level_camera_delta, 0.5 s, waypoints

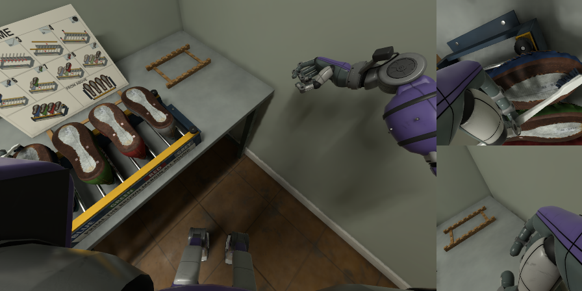R 228 343 392, -82 57 -5, -2 5 100, 13, tips 17 27 107, 17 67 108, 6 44 74, -10 40 66. L -532 360 151, 67 27 69, -17 -85 49, 0, tips 16 -38 124, 20 -52 125, 4 -52 124, -11 -51 120. Base. Head 6 63. Camera 536, 0 89 45, 100 0 0

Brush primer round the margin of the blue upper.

R500500500t500500500i500500500m500500500r500500500 L531506504500500500500t503464480i499523487m500506497r500505498 B500500500 E500500
